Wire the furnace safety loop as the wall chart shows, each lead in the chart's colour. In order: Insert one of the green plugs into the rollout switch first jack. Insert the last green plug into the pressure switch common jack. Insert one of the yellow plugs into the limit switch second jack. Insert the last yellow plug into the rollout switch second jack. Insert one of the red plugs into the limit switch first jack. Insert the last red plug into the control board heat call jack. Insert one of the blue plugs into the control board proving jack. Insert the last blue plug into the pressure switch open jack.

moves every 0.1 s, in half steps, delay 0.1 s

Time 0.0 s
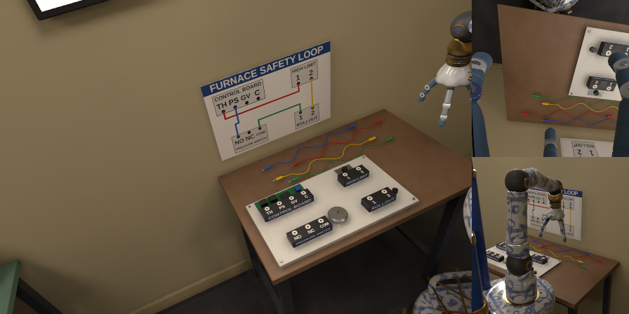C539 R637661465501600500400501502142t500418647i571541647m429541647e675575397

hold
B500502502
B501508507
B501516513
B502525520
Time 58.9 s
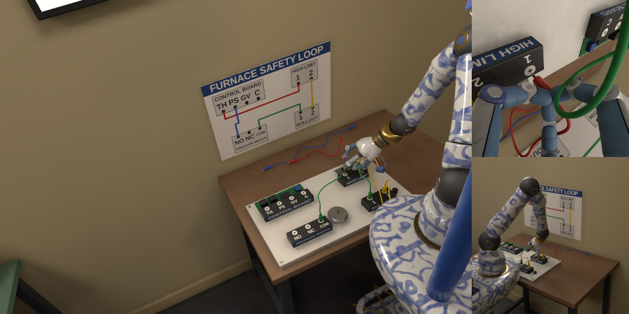C539 R564715472433572516431431521001t500493630i509503633m491503633e626595434

R500516500
R500518500
R500518500
R500520500
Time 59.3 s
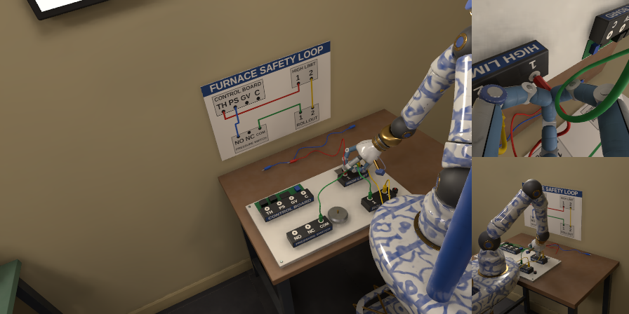C539 R564718472433572516431431521001t500494630i509504633m491503633e628598437

R500518500
R500516500
hold
hold
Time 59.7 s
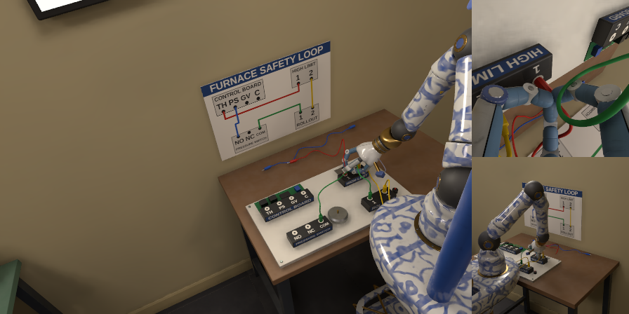C539 R564719472433572516431431521001t500495628i509505632m491505632e629600439

R499508502t500507496i482489485m518489485
R499504502t500503498i487492489m513492490
R499502502t500495502i497498496m503498497
R499500502t500490504i504502500m496502500
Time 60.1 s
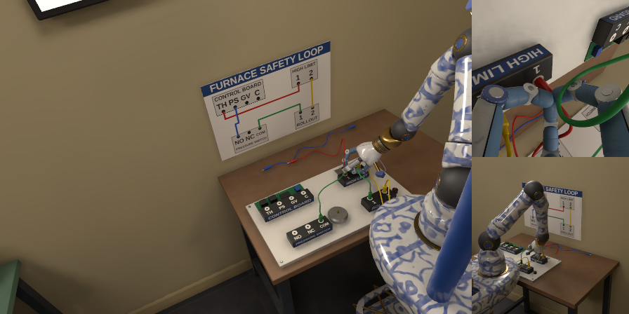C539 R564719472433572516431431521001t500495629i509505633m492505632e629599438

R499498502t500489504i505503501m494503501
R504490502t500490504i505504501m493504501
R517470497t500495502m497502501
R531442494t500498500m498501500
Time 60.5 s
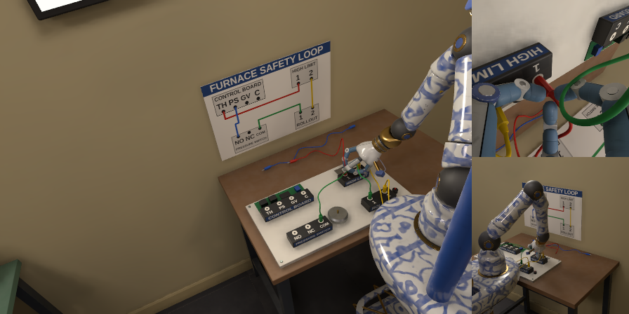C539 R564719472433572516431431521015t500484633i513507633m487507632e628599438

R531408499496502500500t500494500i506503500m494504500
R517386510487504499500t500493500i507504500m493504500
R479386528480504495500t500494500
R440400545477504494500m497502500
